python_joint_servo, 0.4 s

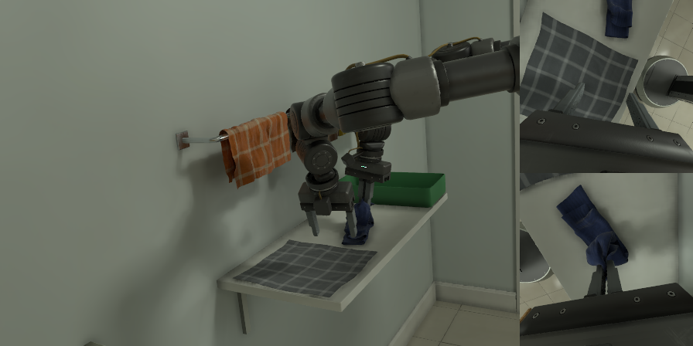R joints 84 -1 -103 54 -68 -3 60, 641 -34 889, 16 5 -98, 98 -7 16, 5. L joints 85 36 -99 81 -61 9 58, 598 228 911, 6 -33 -94, -98 -19 0, 76. Torso joints 783. Base. Camera 41 1253 1339, 57 -79 -23, -82 -56 -12
right.servo_j([1.475, -0.022, -1.803, 0.949, -1.191, -0.055, 1.055])
right.gripper.move(0.005)
left.servo_j([1.483, 0.621, -1.736, 1.420, -1.064, 0.149, 1.006])
left.gripper.move(0.076)
torso.move(0.783)
base.move(0.000, 0.000, 0.000)

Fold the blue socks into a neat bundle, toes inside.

right.servo_j([1.477, 0.055, -1.751, 1.023, -1.218, -0.058, 1.131])
right.gripper.move(0.007)
